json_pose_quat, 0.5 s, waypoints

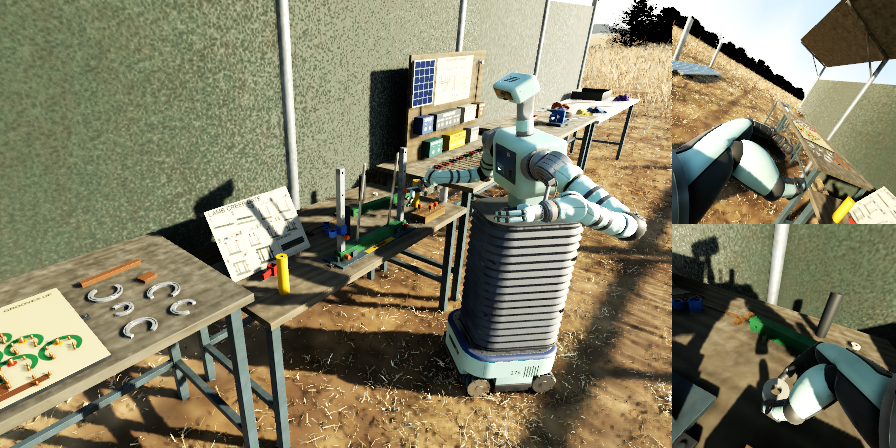R 417 -408 76, 40 37 -84, 68 -73 0, 16, tips 13 18 104, 13 58 105, 5 36 57. L 369 542 414, 83 -52 -19, -54 -84 -5, 33, tips 12 -16 104, 20 -62 106, 5 -62 105. Base. Camera 910 1609 883, -6 -91 -41, -100 7 -2
{"right": {"position": [0.417, -0.408, 0.076], "rotation": [0.102, -0.892, -0.351, -0.265], "gripper": 0.016, "thumb": [0.013, 0.018, 0.104], "index": [0.013, 0.058, 0.105], "middle": [0.005, 0.036, 0.057]}, "left": {"position": [0.369, 0.542, 0.414], "rotation": [0.159, 0.736, -0.233, 0.615], "gripper": 0.033, "thumb": [0.012, -0.016, 0.104], "index": [0.020, -0.062, 0.106], "middle": [0.005, -0.062, 0.105]}, "base": [0.000, 0.000, 0.000]}

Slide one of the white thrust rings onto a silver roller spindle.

{"right": {"position": [0.480, -0.386, 0.248], "rotation": [0.100, -0.900, -0.323, -0.274], "gripper": 0.002, "thumb": [0.013, 0.024, 0.104], "index": [0.014, 0.052, 0.104]}, "left": {"index": [0.020, -0.061, 0.106]}}
